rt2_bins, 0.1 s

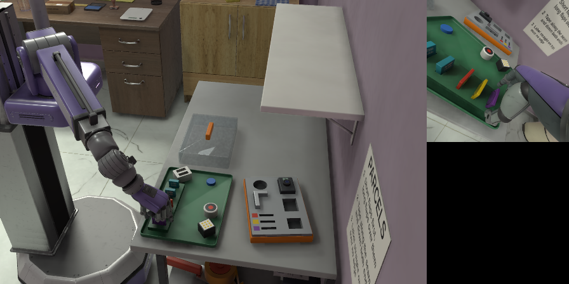R 489 -364 47, 0 0 -100, 100 -7 0, 37, tips 15 9 122, 16 85 123, 6 37 87, -8 32 78, -18 32 70. Base. Camera 768 -1238 997, -10 80 -59, 99 13 0

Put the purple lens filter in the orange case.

0 128 128 128 128 128 128 165 128 130 128 128 128 128 128 128 128 128 128 128 128 128 128 128 128 128
